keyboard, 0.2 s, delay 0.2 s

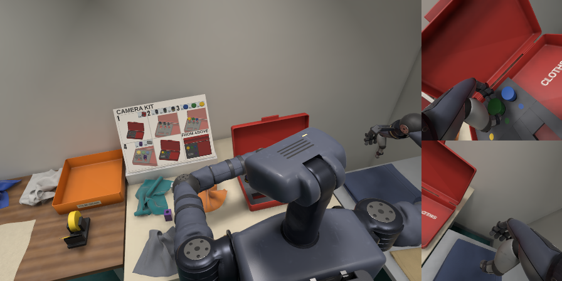R 588 753 793, 0 100 0, -3 0 100, 60, tips 15 10 124, 21 84 125, 4 84 125, -13 85 122, -27 86 109. L 163 915 843, 0 100 0, -1 0 -100, 32, tips 16 -22 124, 24 -70 125, 6 -69 125, -10 -43 56, -22 -42 51. Base. Camera 977, -4 64 76, 100 7 0

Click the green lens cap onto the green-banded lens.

L> f3 x15
